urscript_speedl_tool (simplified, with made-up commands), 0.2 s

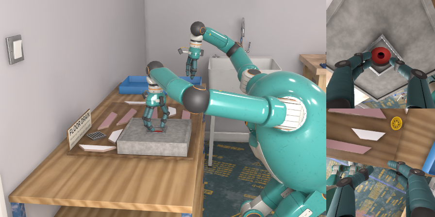R 134 429 1862, -13 99 8, -14 -10 98, 31, tips 0 -25 145, 12 24 146, -12 24 146. L -37 545 1441, 0 100 -1, 79 1 62, 40, tips 0 29 145, 12 -28 147, -12 -29 147. Base. Camera 628, -1 31 95, 100 2 0

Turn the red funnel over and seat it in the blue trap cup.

right: speedl(in_tool([0.072, 0.050, 0.084, -0.03, 0.02, 0.22]), a=5)
right: rq_move(170)
right: set_thumb([0.000, -0.034, 0.000])
right: set_index([0.000, 0.029, 0.000])
right: set_middle([0.000, 0.025, 0.000])
left: speedl(in_tool([-0.019, -0.008, -0.066, 0.05, 0.08, 0.00]), a=5)
left: rq_move(174)
left: set_thumb([0.000, 0.000, 0.000])
left: set_index([0.000, 0.000, 0.000])
left: set_middle([0.000, 0.000, 0.000])
set_base([0.000, 0.000, 0.00])
